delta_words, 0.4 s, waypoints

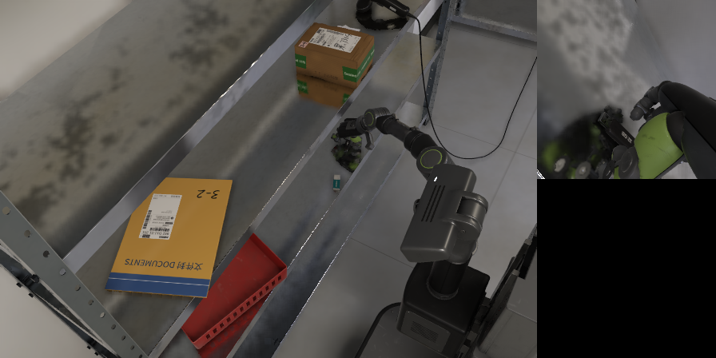R 146 1355 1223, 9 98 18, -92 1 40, 25, tips 19 23 97, 19 78 97, 7 50 71, -12 46 64, -26 44 58. Camera 1363, -8 78 62, 99 11 0

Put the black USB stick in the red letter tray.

R down 14 tipaway 0 open 1t500500500i500500500m499500500r500500500l500500500
